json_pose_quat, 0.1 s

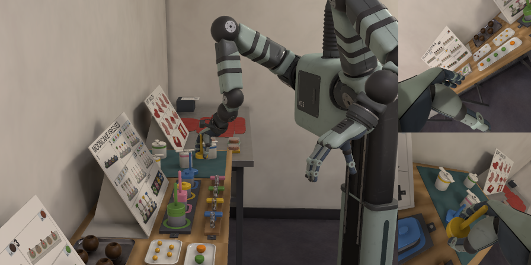R 396 -275 92, 24 4 -97, 16 -99 0, 39, tips 13 14 104, 20 65 106, 5 67 105, -8 36 47. L 307 471 273, 0 0 -100, -100 0 0, 81, tips 13 10 103, 18 -89 104, 3 -89 105, -11 -90 102. Base. Camera 805 1329 625, -23 -94 -26, -97 25 -2
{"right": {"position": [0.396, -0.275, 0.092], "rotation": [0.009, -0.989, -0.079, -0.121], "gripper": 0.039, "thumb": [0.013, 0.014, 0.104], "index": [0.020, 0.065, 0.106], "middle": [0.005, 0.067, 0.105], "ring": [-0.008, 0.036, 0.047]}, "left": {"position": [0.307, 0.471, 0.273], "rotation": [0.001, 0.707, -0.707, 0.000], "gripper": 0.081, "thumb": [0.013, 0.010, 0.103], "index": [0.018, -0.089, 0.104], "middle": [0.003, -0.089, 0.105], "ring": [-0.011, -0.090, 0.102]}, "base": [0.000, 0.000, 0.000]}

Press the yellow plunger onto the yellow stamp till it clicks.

{"right": {"position": [0.416, -0.246, 0.100], "rotation": [0.021, -0.979, -0.161, -0.122], "gripper": 0.024, "thumb": [0.015, 0.028, 0.102], "index": [0.019, 0.053, 0.104], "middle": [0.005, 0.065, 0.105]}}
